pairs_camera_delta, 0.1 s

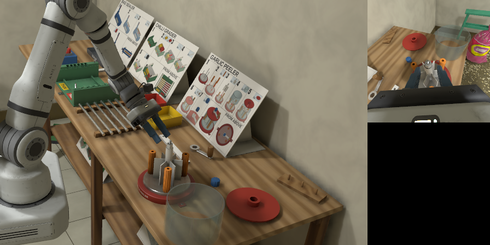R -71 45 1499, 60 80 -6, -54 35 -76, 40. Camera 933, 9 -88 -47

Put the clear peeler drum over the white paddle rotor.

position x=+13 y=-16 z=-17 rotation rx=-0.2 ry=-0.4 rz=-2.5
